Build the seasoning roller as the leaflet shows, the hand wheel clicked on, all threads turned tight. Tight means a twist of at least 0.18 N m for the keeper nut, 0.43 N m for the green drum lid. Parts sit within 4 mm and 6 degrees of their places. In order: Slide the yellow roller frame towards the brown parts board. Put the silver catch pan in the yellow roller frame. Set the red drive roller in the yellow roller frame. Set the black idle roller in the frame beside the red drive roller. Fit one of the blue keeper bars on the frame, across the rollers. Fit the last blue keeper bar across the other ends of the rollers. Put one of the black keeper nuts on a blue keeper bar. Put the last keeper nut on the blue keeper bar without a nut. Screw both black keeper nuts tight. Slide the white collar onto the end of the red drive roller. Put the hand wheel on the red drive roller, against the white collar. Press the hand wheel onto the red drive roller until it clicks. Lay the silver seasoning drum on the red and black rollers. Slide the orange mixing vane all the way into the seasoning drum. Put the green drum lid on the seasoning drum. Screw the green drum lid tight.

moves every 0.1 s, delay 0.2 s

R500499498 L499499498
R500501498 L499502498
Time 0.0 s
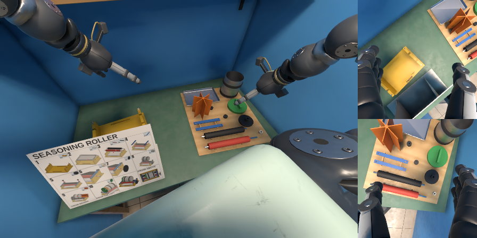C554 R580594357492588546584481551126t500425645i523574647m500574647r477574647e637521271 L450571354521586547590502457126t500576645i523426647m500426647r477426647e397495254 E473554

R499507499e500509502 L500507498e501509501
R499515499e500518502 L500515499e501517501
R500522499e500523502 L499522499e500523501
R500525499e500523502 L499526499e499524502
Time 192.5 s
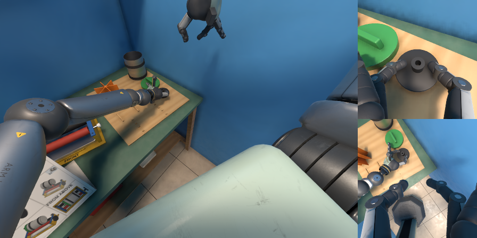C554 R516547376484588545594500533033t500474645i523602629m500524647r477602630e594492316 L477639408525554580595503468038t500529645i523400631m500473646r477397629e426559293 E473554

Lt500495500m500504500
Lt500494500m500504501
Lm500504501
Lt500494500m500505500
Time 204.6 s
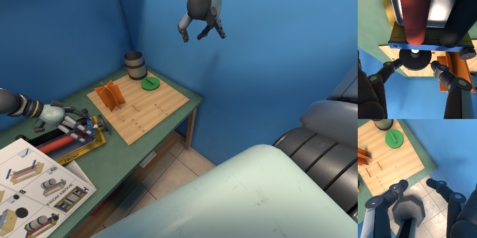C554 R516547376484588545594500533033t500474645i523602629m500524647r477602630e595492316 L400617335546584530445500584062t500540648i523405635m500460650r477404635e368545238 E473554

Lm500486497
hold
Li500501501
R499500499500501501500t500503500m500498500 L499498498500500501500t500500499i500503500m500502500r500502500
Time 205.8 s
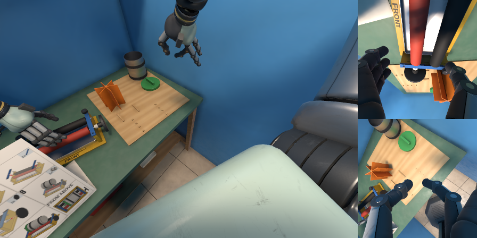C554 R497559372473586544596529502016t500482645i523602629m500516647r477602630e589496324 L381610320527595519443500582103t500562646i523442647m500442647r477441647e368533232 E473554

R457540489490513515500t500506500m500494500 L490513491496499505500t500493499i500511500m500510499r500511500e502500507
R457538490486510515500t500506500m500494500 Lt500492499i500512500m500511500r500512500
R458539490481508514500t500505500m500494500 Lt500491500i500512500m500511500r500512500
R459539490477506513500t500504498m500495498 Lt500490500i500511500m500512500r500512500
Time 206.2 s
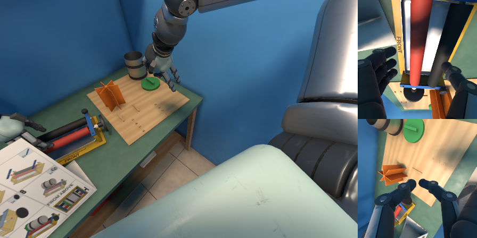C554 R476578367463583542582550473002t500490645i523602629m500509647r477602630e576500333 L370615311514599510442500582081t500554645i523456647m500455646r477456647e369528231 E473554

R460538490474505511500t500509496i500496503m500487494r500498502e478533521 Lt500490500i500505500m500505500r500505500
R461537490472504509500t500510495i500494505m500486493r500493506e476535519 Lt500490500i500504500m500505500r500504500
R461537491471503508500t500505499i500494505m500494498r500492507e473539518 Lt500490500m500503500r500502500
R462536491471503506500t500504499i500494505 Lt500494500i500501500m500501500r500501500
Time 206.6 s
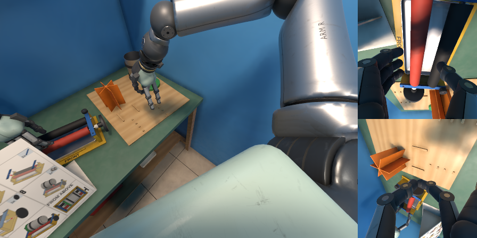C554 R456596361452586515570549447000t500493645i523600631m500506647r477602630e565513343 L370615311514599510442500582061t500544645i523467647m500466647r477467647e369528231 E473554

R461537489470503505500t500503499i500494505m500495498r500497502 Lt500490498i500507499m500506499r500507499
R460537488471504504500i500494504r500499500 Lt500499500i500501500m500501500r500501500
R460538486473505502500t500503498i500496502r500501499 L501499499t500497500m500501500
R462537484476505501500i500499501r500498501
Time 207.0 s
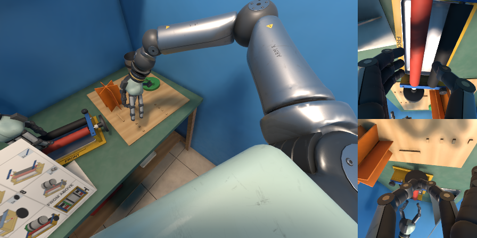C554 R439613356445581480563525427000t500493645i523593637m500507647r477594636e552530349 L370615311514599510442500582048t500535645i523471646m500470646r477471647e369528231 E473554

R469529485484504501500i500501500r500497502 Lt500498500
R477521487492503501500i500500501
R488510492i500501499
Ri500503498m500496498
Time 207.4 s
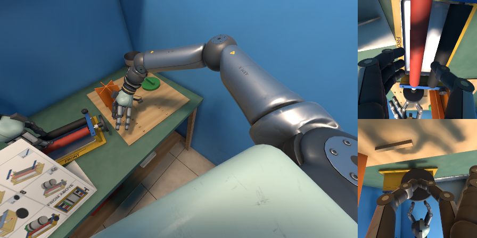C554 R423627349443572460558501419000t500493645i523592638m500506647r477592637e536549349 L370616311514599510442500582046t500534645i523470647m500470646r477469647e369528231 E473554

R502499500500500500500i500504497
Rt500503499
hold
R502499499
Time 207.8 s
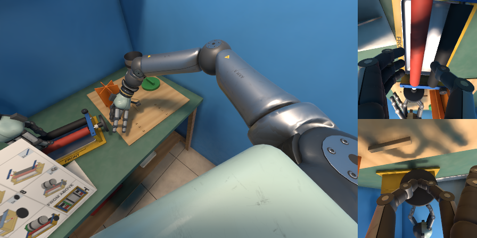C554 R421629348442571460558501418000t500493645i523593637m500507647r477591638e532552348 L370615311514599510442500582046t500533645i523470647m500470646r477469647e369528231 E473554

Rt500502498
hold
hold
L502499500
hold
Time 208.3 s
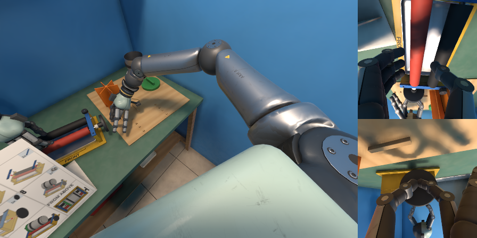C554 R421629348442571460558500418000t500492644i523596635m500506647r477591638e532552348 L370615311514599510442500582046t500533645i523470647m500470646r477469647e369528231 E473554

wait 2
R494499493 L502509499
R487499488500500501500 L502519499
R490500491 L501523499
R497499497 L501521499
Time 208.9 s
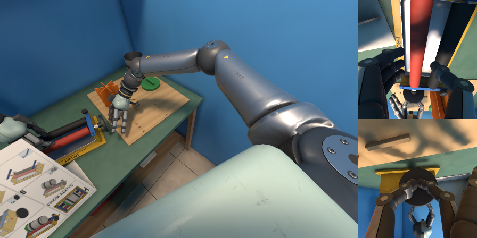C554 R419629346442571460558501418000t500492644i523596635m500506647r477591638e531552348 L370618311514599510442500582046t500533645i523470647m500470646r477469647e369529231 E473554

L502519499
L502515499
Rm500497498 L501508499
hold
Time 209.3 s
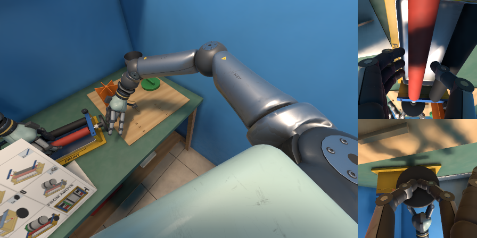C554 R418629345442571460558501418000t500492644i523596635m500506647r477591638e530553347 L370628311514599509442500582046t500533645i523470647m500470646r477469647e368533232 E473554

hold
hold
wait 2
R503499500
hold
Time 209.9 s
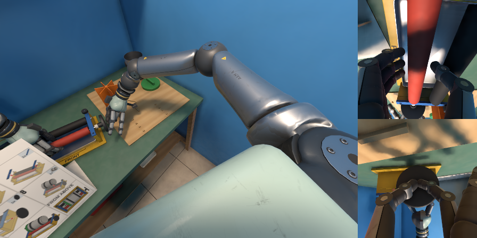C554 R418629345442571460558501418000t500492644i523596635m500507646r477591638e530553347 L370629311514599510442500582046t500533645i523470647m500470646r477469647e368535232 E473554

R503499500t500502499
hold
hold
hold
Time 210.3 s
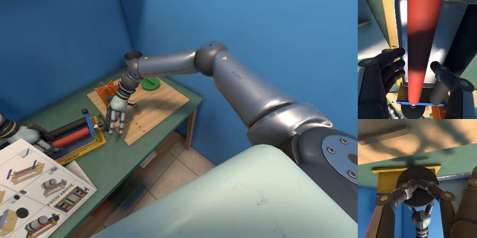C554 R418629345442571460558501418000t500492644i523596635m500507646r477591638e530553347 L370629311514599510442500582046t500533645i523470647m500470646r477469647e368535232 E473554

Lt500497500i500504500m500503500r500504500
Lt500495500i500505500m500505500r500505500
Li500505500r500505500
Lt500495500i500505500m500504500r500505500
Lt500495500i500505500m500504500r500505500
Lt500495500i500505500m500504500r500505500
